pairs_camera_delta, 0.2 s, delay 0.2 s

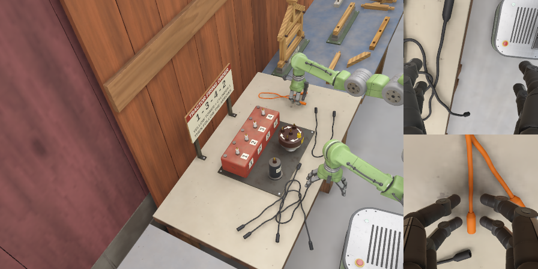R 512 -184 1997, 17 67 72, 58 -66 48, 26, tips 19 -21 146, 18 21 146, -18 21 147, -18 -21 146. L 516 212 1561, 11 59 80, 94 20 -28, 126, tips 18 74 147, 18 -74 147, -18 -74 147, -18 74 147. Base. Camera 1423, -16 -67 -73

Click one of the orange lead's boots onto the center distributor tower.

R: position x=+2 y=+6 z=+7 rotation rx=+0.2 ry=-0.2 rz=+0.1 grip=+1 thumb thumb_x=+0 thumb_y=-1 thumb_z=+0 index index_x=+0 index_y=+0 index_z=+0 middle middle_x=+0 middle_y=+0 middle_z=+0 ring ring_x=+0 ring_y=+0 ring_z=+0 | L: position x=+0 y=+0 z=-1 | base forward=+0 left=+0 turn_left=+0.0
